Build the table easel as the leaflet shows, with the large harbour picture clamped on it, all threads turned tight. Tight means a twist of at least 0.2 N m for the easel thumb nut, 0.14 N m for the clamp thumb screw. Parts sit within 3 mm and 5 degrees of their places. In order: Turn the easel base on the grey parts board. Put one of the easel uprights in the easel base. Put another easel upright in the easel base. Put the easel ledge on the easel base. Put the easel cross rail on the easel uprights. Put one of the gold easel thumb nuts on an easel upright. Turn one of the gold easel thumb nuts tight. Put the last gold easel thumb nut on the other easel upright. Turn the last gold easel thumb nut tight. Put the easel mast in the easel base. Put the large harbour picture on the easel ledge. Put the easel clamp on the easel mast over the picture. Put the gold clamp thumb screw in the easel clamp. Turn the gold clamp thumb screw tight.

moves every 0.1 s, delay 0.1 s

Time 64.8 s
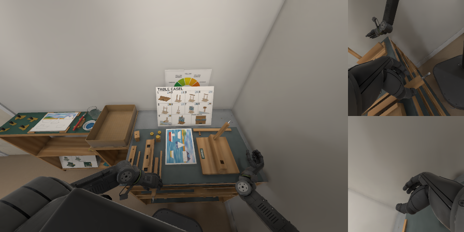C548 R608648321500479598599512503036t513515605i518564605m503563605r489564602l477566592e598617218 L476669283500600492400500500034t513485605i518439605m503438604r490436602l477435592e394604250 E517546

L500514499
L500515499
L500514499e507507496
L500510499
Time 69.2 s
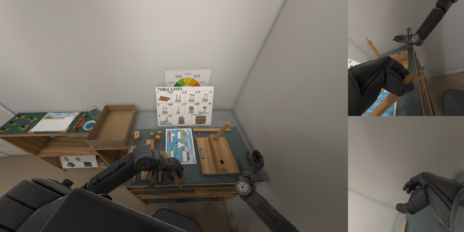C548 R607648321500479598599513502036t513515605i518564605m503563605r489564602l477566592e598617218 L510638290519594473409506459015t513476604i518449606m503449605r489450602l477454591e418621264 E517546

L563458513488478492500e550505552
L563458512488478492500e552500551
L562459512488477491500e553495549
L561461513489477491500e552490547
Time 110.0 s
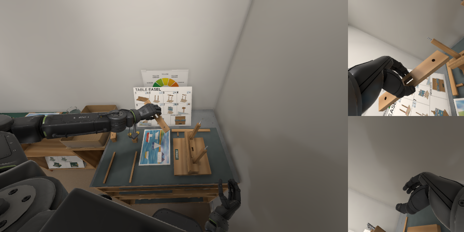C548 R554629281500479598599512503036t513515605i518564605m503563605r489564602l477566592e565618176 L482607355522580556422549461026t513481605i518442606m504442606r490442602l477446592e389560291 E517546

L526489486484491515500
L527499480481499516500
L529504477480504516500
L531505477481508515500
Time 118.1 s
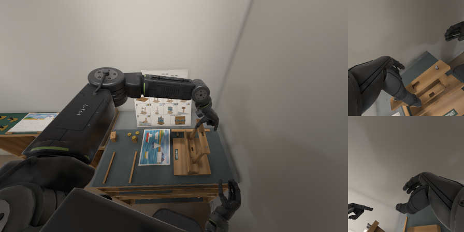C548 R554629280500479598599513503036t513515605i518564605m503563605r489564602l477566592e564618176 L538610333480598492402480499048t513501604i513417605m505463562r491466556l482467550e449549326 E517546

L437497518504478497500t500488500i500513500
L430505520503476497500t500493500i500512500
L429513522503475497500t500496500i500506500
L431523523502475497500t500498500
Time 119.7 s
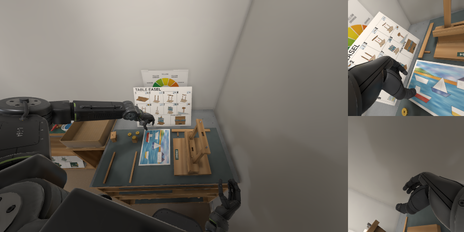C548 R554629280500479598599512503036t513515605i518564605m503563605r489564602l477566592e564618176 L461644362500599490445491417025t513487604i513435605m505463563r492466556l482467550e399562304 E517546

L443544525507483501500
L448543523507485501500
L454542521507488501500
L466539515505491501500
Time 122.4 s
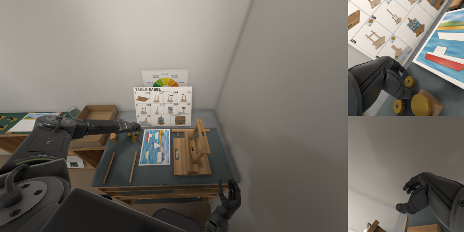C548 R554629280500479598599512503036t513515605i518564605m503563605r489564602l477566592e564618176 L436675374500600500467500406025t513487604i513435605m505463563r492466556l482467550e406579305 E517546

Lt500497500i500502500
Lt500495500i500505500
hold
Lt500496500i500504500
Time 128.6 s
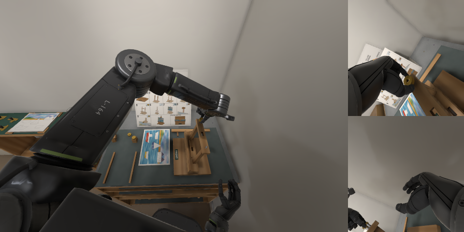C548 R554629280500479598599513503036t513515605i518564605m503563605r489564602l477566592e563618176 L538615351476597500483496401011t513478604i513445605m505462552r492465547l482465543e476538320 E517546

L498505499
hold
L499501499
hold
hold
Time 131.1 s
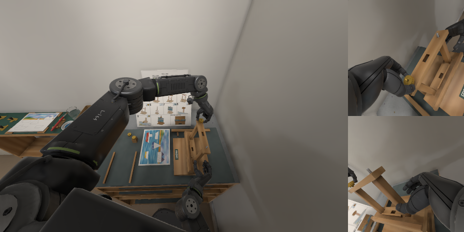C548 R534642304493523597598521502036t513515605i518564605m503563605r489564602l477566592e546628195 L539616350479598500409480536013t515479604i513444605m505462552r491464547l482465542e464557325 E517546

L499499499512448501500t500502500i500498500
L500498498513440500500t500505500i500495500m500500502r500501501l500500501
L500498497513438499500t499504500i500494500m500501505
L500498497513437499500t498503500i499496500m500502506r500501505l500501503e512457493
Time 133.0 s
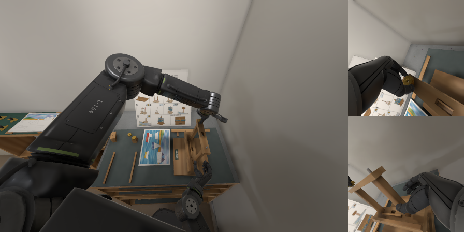C548 R534642304493523597598521502036t513515605i518564605m503563605r489564602l477566592e546628195 L539616350478598500458490410010t513477604i513445605m506463558r491466552l483467547e468541323 E517546

hold
Lm500500498r500500498l500499498
Lm500500498r500499498
hold
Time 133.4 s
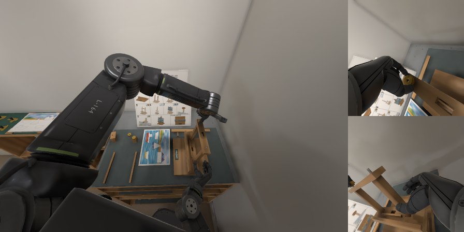C548 R534642304493523597598521502036t513515605i518564605m503563605r489564602l477566592e546628195 L538616350478598500458490410010t512477604i516445605m506463555r492466550l482466544e468541323 E517546

Lt504478492m500499498r500499498l500499499
R499500502 L500500498498507500500
R499501506 L500500498495520500500
R499502510 L500500498493532500500
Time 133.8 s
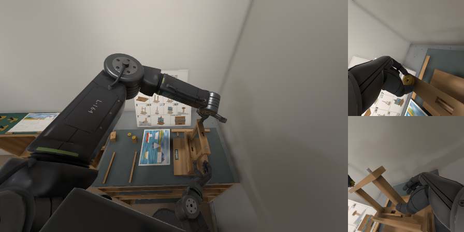C548 R534642305493523597598521502036t513515605i518564605m503563605r489564602l477566592e546628196 L538616350478598499453489413010t512477604i516445605m506462553r492465548l482465543e467541323 E517546

R499503513 L499500499491540500500
R499503514500499500500 L499500499491543500500t505478492r500499499
R500503514 L499500499490544499500
R500503512t500508500i500495500m500495500r500495500l500496500 L499500499490545499500
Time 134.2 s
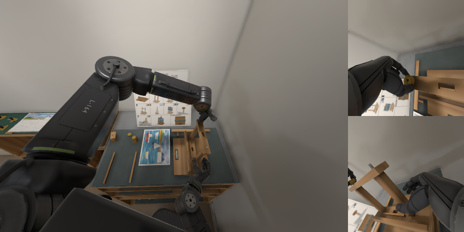C548 R534643310492523597598521503036t513515605i518563605m503563605r489564602l477566592e545629199 L538616350477597499417480447010t514477604i515445605m506462553r492464547l482465543e460544324 E517546

L500499499490545499500
Ri500495500m500495500r500495500l500496500 L499500499490545499500
Rt500506499i500494500m500495500r500495500l500496500 L499500498490544499500
Rt500505499i500495500m500495500r500495500l500496500 L499500498489544499500
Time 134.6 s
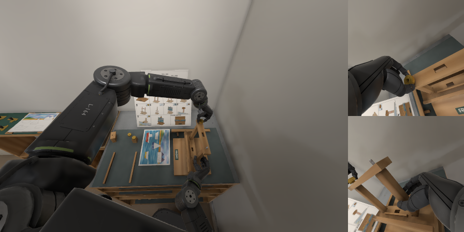C548 R534644311492523597598521503022t513522605i518557605m503557605r489558602l477561592e545629201 L538616350477597500403477487010t515477604i515445605m506462553r492464547l482465543e457551325 E517546

Rt500500499i500494500m500495500r500495500l500495500 L500500498489545499500
Rt500499500i500494500m500495500r500495500l500495500 L500500498490540499500e525520497
Ri500498500m500495500r500495500l500495500 L500500498493531499500
Rm500495500r500495500l500495500 L500500498496520499500t501489497i500511497
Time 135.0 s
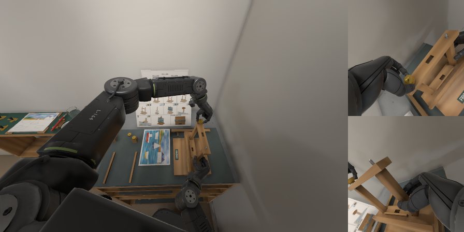C548 R534644311492523597598521503018t513521605i518552606m503552606r489551602l477555592e545629201 L538616350478598499407479531010t515477604i515445605m506462553r492464547l482465543e463558325 E517546

Rt500506499i500496499m500500499r500494500l500492500 Lt499500500i500500501
Rt501515496i499492498m500498499r500498499 L499500498502494500500t500501500i500499500
Rt502523492i499488496m500496497r501496499 L499500499506473501500t500501500i501499500
Rt502524492m500495498r501495498e500500501 L499500499510455501500t501502500i501499499e474475503
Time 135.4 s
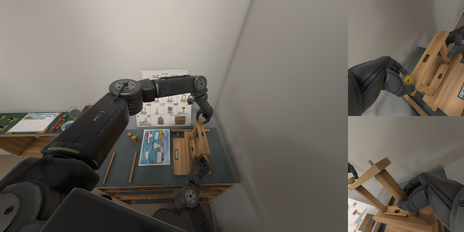C548 R534644311492523597598521503015t513523604i517550606m503551605r489550603l477547592e545629201 L538616350478597499407479531014t514479604i515443606m506462553r492464547l482465543e463558325 E517546

Ri500487495m500494498r501495498l500499500 L500499499513444500500t500502500i500498500
Rt502523492 L500498498514439500500t499505500i499494500m500501504r500500502l500500501
Ri499487495 L500498498514438499500i498495500m500500505r500501503l500502505
L501498497514437499500m500500505r500502506l500501503
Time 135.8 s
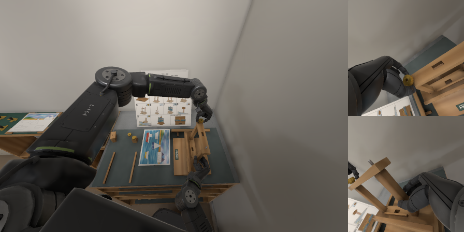C548 R534644311492523597598520503015t513523604i518550605m503551605r490550603l477546592e545629201 L538616350476597500408477469020t514483604i515438606m506463556r492465549l482466545e458547325 E517546

L501499498515437499500t499501500i498499500m500500505
L501499499514442499500t499494500i499505500m500501505r500501505l501501504
L501498500512453499500t499494500l501501504
L501498500509467499500i499506500
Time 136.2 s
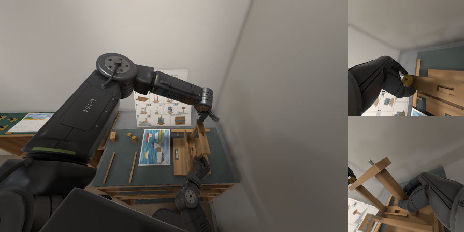C548 R534644312492523597598520503015t513523604i517550605m503551605r490550603l477546592e545629201 L538616350478597499444486418015t513480604i513441606m506464562r492467555l482467549e465540323 E517546

Lt500496500i500506500
Lt500496500i500502500
Lt500496499i501506498
Lt501489497i502513496m500500498r500499498l500500498
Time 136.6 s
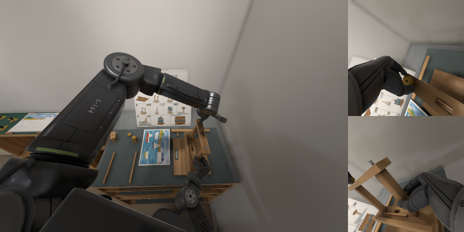C548 R534644311492523597598520503015t513523604i517550605m503551605r490550603l477546592e545629201 L538616350478598500457490410012t513478605i513443606m506464562r492467555l482467550e468540323 E517546

Lt502483494i503520493m500500497r500500497
Lt502480493i503520493l501500498
Lt502480493i503521492m500500497r500500498l501500498
Lt502480493m500500497r500500498
R499499499 Lt502480493r500500498l500500498
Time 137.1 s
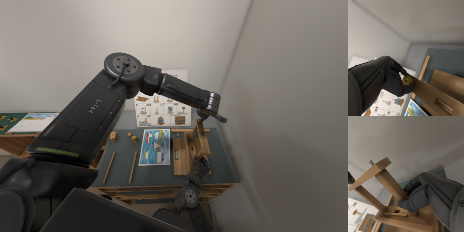C548 R534644311492523597598520503015t513523604i517550605m503551605r490550603l477546592e545629201 L538616350478598500457490410009t513476604i514445605m506464558r492466552l483467547e468540323 E517546

Lt502479493i502522492m500500497r500500498l500500498
Lr500500498
Lt503479493m500500497r500500498l500499498
Lr500499498
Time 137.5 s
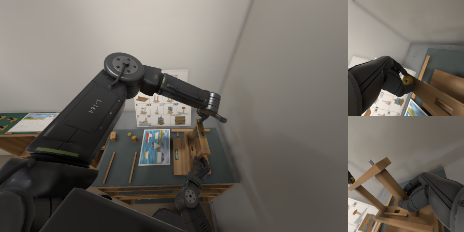C548 R534644311492523597598520503015t513523604i517550605m503551605r490550603l477546592e545629201 L538616350478598500457490410009t512477604i514445606m506464555r492467550l482467545e468540323 E517546

hold
Lm500499499l500499499
L499499499500502500500
L499499498497513500500r499499499
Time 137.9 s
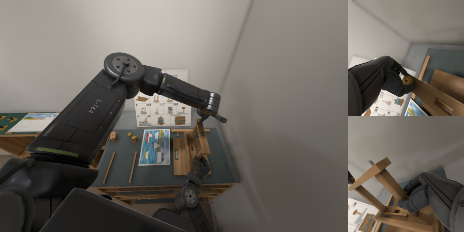C548 R534644311492523597598520503015t513523604i517550605m503551605r490550603l477546592e545629201 L538616350478598500457490410010t513477604i514445606m506463553r492466548l482466544e468540323 E517546

L499499498494526500500
L499499498491536500500
L499499498490542499500
L499499499490544499500
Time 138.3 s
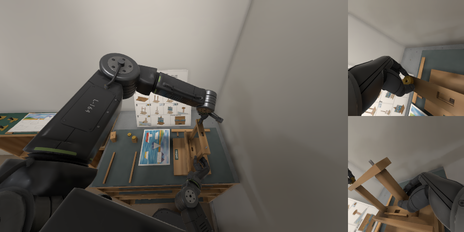C548 R534644311492523597598520503015t513523604i517550605m503551605r489550603l477546592e545629201 L538616350477597499436484425010t514477604i514445606m506463553r491465547l482465543e462542324 E517546

L499499499490544499500
L499499499490544499500
L499499499490544499500e494524503
L499499499490545499500
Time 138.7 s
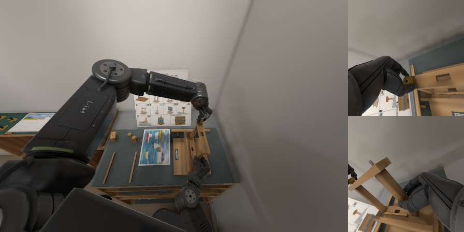C548 R534644311492523597598520503015t513523604i517550605m503551605r489550603l477546592e545629201 L538616350477597499409478464010t514477604i514445606m506463553r491465547l482465543e457548325 E517546

L499499499490545499500
L499499498490545498500
L500499498490543498500
L500499498492536499500
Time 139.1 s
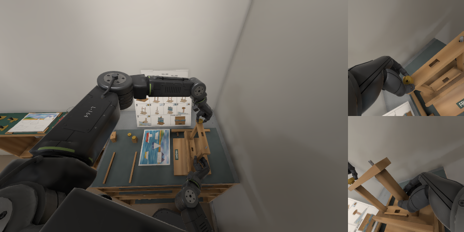C548 R534644311492523597598520503015t513523604i517550605m503551605r489550603l477546592e545629201 L538616350477597499403477512010t514477604i514445606m506463553r491465547l482465543e460556325 E517546

L500499498494526499500t501484495i502517494r500499499
Lt500494499i500506499r500499500
L500499498500504500500t500501500i500499500r500501500e504497499
L499499499504483501500t500501500i500499500r500501500
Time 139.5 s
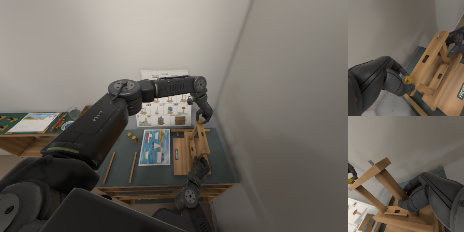C548 R534644311492523597598520503015t513523604i517550605m503551605r489550603l477546592e545629201 L538616350478598499410480539011t515478605i513444606m506463553r491464547l482465543e464559324 E517546

L499500499509464501500t500501500i501498500
L499499500512448501500t500502500i501498500
L500499499514441500500t500505500i500495500m500500501r500500501l500500501e482463500
L500499498514438499500t499505500i499494500m500501505r500500503l500501503
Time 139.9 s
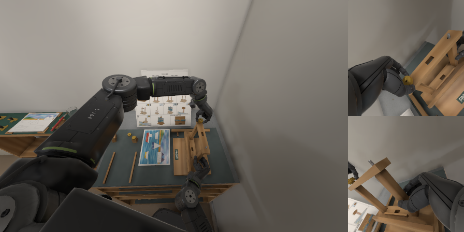C548 R534644311492523597598520503015t513523604i517550605m503551605r489550603l477546592e545629201 L538616350476597500403476502015t514480605i514441606m506463553r491465547l482465543e458551325 E517546

L501499498514437498500i499496500m500502506r500501503
L501499498514437498500t499502500m500501506r500501505l501501505e521468494
L501498499515438498500t499496500i499505499m499499505r500501506l501501504
L500498500513448499500t499494500i499507499
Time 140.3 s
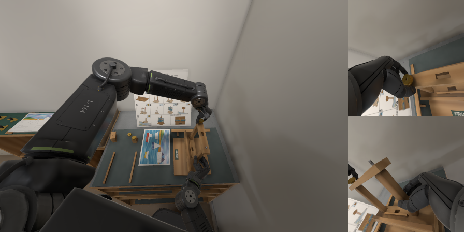C548 R534644311492523597598520503015t513523604i517550605m503551605r489550603l477546592e545629201 L538617350477597498423481439020t514484605i513437606m506464559r492466552l482467548e462541324 E517546

L500498500511460500500
L500498500507475500500t500495500i500505500m500500501l500500501
Lt500496500i500504500
Lt500497499
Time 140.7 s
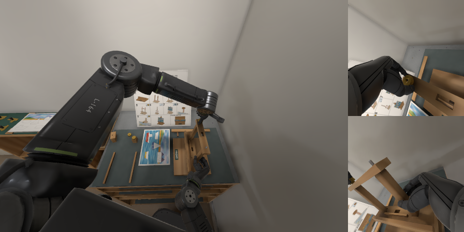C548 R534644312492523597598520503015t513523604i517550605m503551605r489550603l477546592e545629201 L538616350478598500455490411012t513478605i512442605m505463562r492467556l482467550e468539323 E517546

Lt501489497i502511497m500500499r500499498l500500498
Lt502481493i503519493m500500497r500500497
Lt503478492i504521492l501500498
L499499498499502500500t503478492i503521492m500500497r500500498l501499498
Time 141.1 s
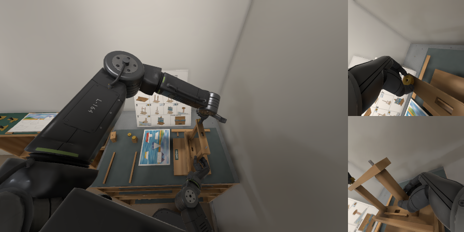C548 R534644311492523597598520503015t513523604i517550605m503551605r489550603l477546592e545629201 L538616350478598500458490410010t512476604i514444605m505463560r492467553l482467548e468539322 E517546

L499499498497513500500m500500497r500500498
L499499498494526500500r500500498l500500498
L499499499492536500500m500500497r500500498l500500498
L499499499490542499500
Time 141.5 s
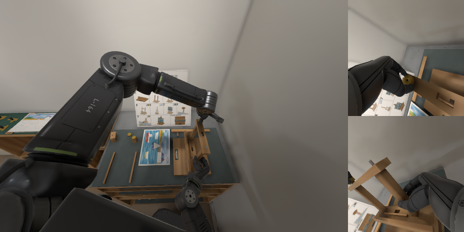C548 R534644311492523597598520503015t513523604i517550605m503551605r489550603l477546592e545629201 L538616350477597499440486421009t514476604i512444605m505463556r492467551l482467546e464540323 E517546

L499499499490544499500m500500498r500500498l500499498
L499499499490544499500
L499499499490544499500m500499498r500499498l500499498
L500499499490544499500
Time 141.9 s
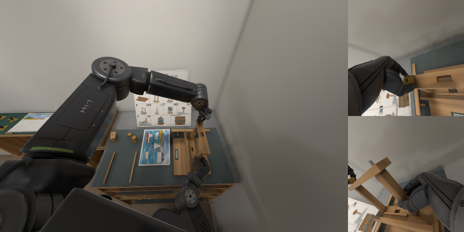C548 R534644311492523597598520503015t513523604i517550605m503551605r489550603l477546592e545629201 L538616350477597499409478464010t515476604i512444605m505463554r492466549l482466544e458545325 E517546

L500499499490545499500
L500499499490545499500
L499499499490545499500t500479492r500499499
L499499498490543499500
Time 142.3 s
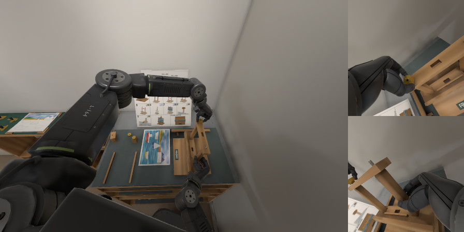C548 R534644311492523597598520503015t513523604i517550605m503551605r489550603l477546592e545629201 L538616350477597500403477505010t515476604i512444605m505462553r492465548l482465543e458554325 E517546

L500499498492536499500e524515497
L500499498494526499500t499484495i503516495
L500499498t500494499i501506499
L500499498499504500500t500501500i500499500
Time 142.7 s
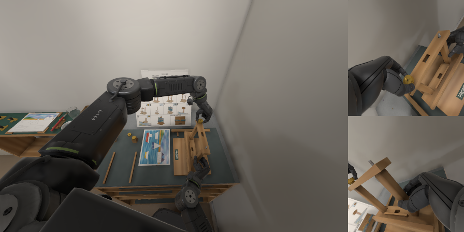C548 R534644311492523597598520503015t513523604i517550605m503551605r489550603l477546592e545629201 L538616350478598499410480539011t514477604i513444605m505462553r492465547l482465543e464558324 E517546

L499499499504483500500t500501500i500499500
L499499499509464501500t500501500i500498500
L499499499512448500500t500502500i500498500
L500499498514441500500t500506500i500495500m500500501r500500501l500500501e483462500
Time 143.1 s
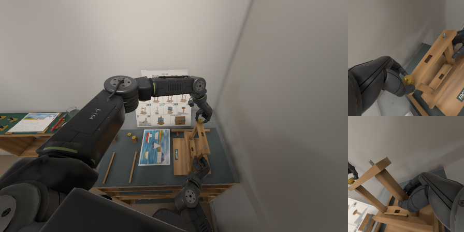C548 R534644311492523597598520503015t513523604i517550605m503551605r489550603l477546592e545629201 L537616350476597500403477511014t514479604i512441605m505462553r492465547l482465543e459554325 E517546

L500499498514438499500t499505500i500495500m500501505r500502503l501502502
L501499498514437499500t499504500i500497500m500500505r500501505l500501504
L501499498514437498500t499502500m500500505l500501503e522466493
L501499499515439499500t499496500i500503500m500500506r500500505l500500505e528481494
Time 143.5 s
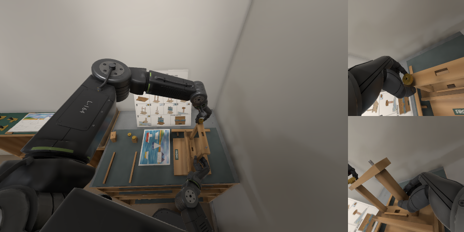C548 R534644311492523597598520503015t513523604i517550605m503551605r489550603l477546592e545629201 L537616350476597499419479446021t514484604i512437605m505463558r492466552l482467546e460542324 E517546

L500498499513448499500t499494500i500505500e525495496
L500498500511459499500i500505500e520509499
L500498500507474499500t500496500i500506500
L500499499t500496500i500506500
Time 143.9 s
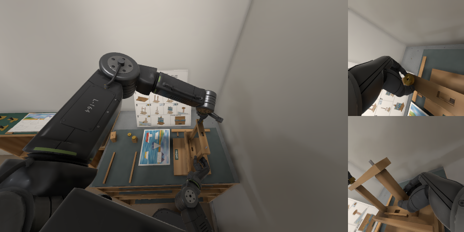C548 R534644312492523597598521503015t513523604i517550605m503551605r489550603l477546592e545629201 L537616350478598499454489412013t513478604i512441606m505463563r492466555l482467550e466542323 E517546

Lt500496500i500501500
Lt500495499i501506499m500500499
Rt501522492i500488496r500494497 Lt501487496i502514496m500500497r500500498l500500498
Lt502480493i503522492
Lt502479492i503522491m500500497r500500497l501500498
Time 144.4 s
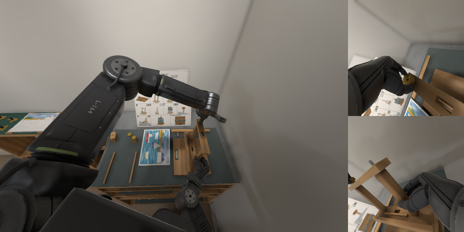C548 R534644311492523597598520503015t512523604i518550606m503551605r489550602l477546592e545629201 L538616350478598500458490410010t513476604i513443606m505463561r492466554l482467549e467542323 E517546

Rr501495498 L500499499499502500500t502478492i504523491m500500497l501500498
L500499499497513500500r500500498
L499499499494526500500i504522492m500500497r500500498l500500498
L499499499492537500500r500500498l500500498
